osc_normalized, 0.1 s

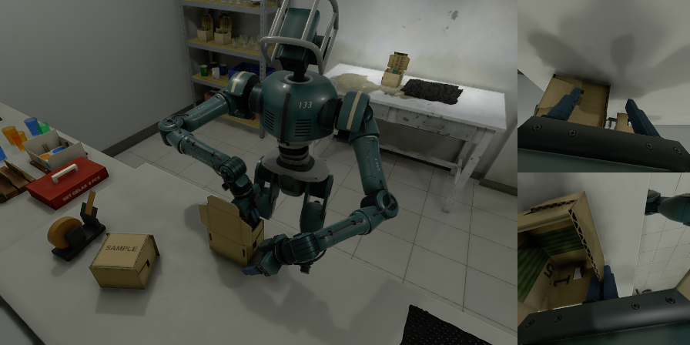R 427 30 73, 0 37 -93, -100 6 2, 2. L 536 76 46, -5 -69 -73, 100 -7 -1, 82. Base. Camera 1003 312 782, -71 -34 -62, -43 90 0

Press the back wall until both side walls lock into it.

[0.000, 0.000, 0.000, 0.000, 0.000, 0.000, 1.00, 0.001, 0.002, 0.004, 0.000, 0.000, 0.000, -0.49, 0.000, 0.000, 0.000]
